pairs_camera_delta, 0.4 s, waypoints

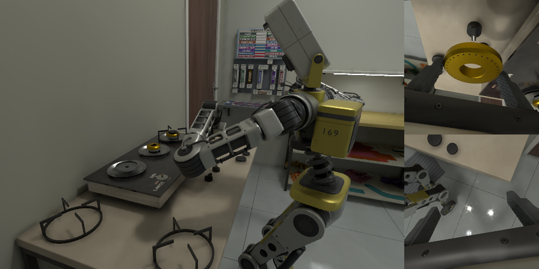R 470 -135 1308, -47 87 17, -23 -31 92, 110. L 60 43 1030, 13 70 70, -95 -12 30, 89. Base. Camera 517, 2 -95 -32

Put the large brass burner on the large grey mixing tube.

R: position x=+0 y=+0 z=+0 grip=+1 | L: position x=-140 y=-14 z=-60 rotation rx=-0.1 ry=-6.6 rz=-2.0 grip=-9 | base forward=+0 left=+0 turn_left=+0.0
